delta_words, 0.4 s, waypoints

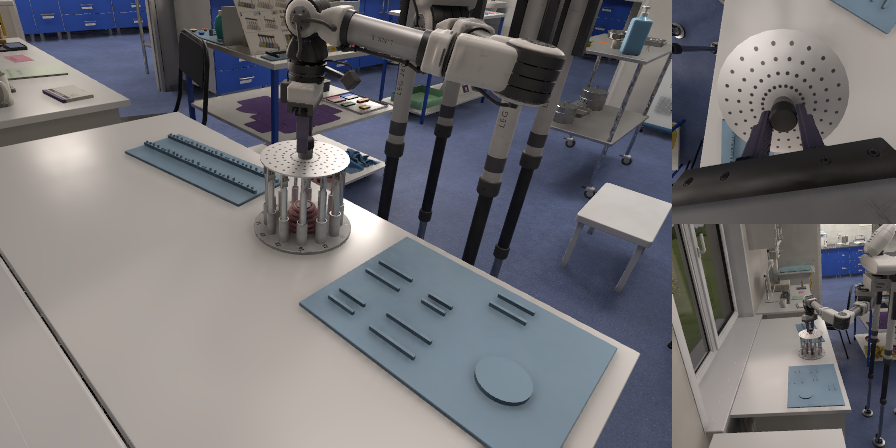R -38 334 820, 0 100 0, -14 0 -99, 31. Base. Camera 529, 4 53 85, 100 -7 0

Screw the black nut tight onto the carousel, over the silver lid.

R near 1 tipaway 0 open 15 B500500500
